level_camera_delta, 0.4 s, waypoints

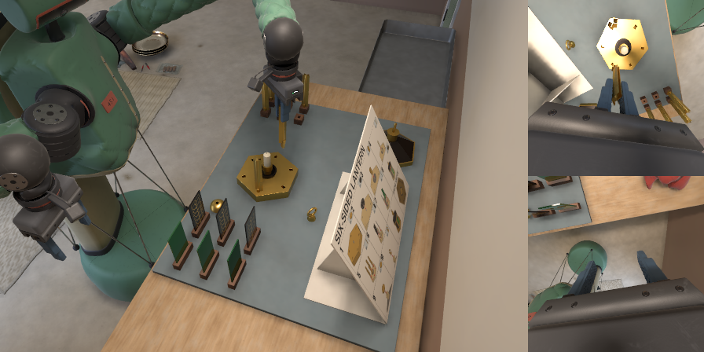R -393 644 422, 0 100 0, -30 0 -96, 72. L 24 662 787, -1 100 0, -48 -1 88, 13. Base. Camera 918, -3 75 66, 100 3 0

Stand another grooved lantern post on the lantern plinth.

R500500500 L499543444500479499487 B500500500
